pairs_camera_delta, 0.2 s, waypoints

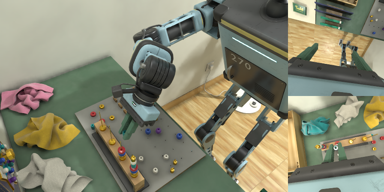R -55 108 647, -43 81 41, -57 -59 57, 14. L 390 93 456, 0 70 72, -57 -59 57, 110. Base. Camera 743, 0 -70 -72

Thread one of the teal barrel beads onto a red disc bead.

R: position x=-10 y=+6 z=-3 rotation rx=+0.4 ry=+0.0 rz=-0.2 grip=-7 | L: position x=+0 y=-1 z=+0 rotation rx=+0.0 ry=+0.0 rz=+0.0 | base forward=+0 left=-1 turn_left=+0.0
